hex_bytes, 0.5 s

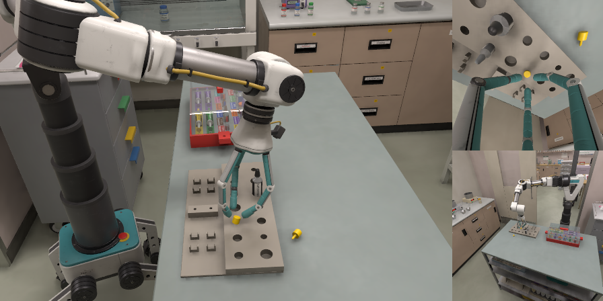R -1 572 608, -22 95 -23, 23 -18 -96, 27, tips 0 -20 200, 17 10 200, -17 10 200. Base. Camera 629, -2 57 82, 100 4 0

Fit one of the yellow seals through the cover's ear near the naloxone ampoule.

8267D38D17E77EB7E3D94800800800800800800800800800800800800
